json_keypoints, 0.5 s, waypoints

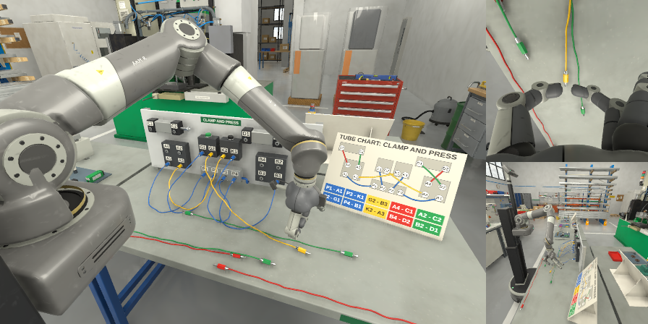R 425 -422 866, 3 0 -100, 92 -38 3, 14, tips 0 -20 158, 30 124 157, 0 17 160, -30 125 157. Base. Camera -166 -378 1392, 87 19 -45, 21 -98 -2
{"arm": {"points": [421.4, -421.8, 986.4, 409.2, -416.0, 866.0, 440.4, -428.9, 866.9], "thumb": [0.0, -19.7, 157.8], "index": [30.3, 124.4, 157.3], "middle": [0.0, 17.4, 159.8], "ring": [-30.3, 124.5, 157.2]}, "base": [0.0, 0.0, 0.000]}

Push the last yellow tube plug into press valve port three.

{"arm": {"points": [419.9, -430.7, 970.2, 408.1, -425.6, 849.7, 439.6, -438.5, 850.8], "thumb": [0.0, -19.8, 157.4], "index": [30.3, 124.5, 157.5], "middle": [0.0, 17.2, 159.9], "ring": [-30.3, 124.6, 157.4]}, "base": [-0.2, 0.0, 0.000]}
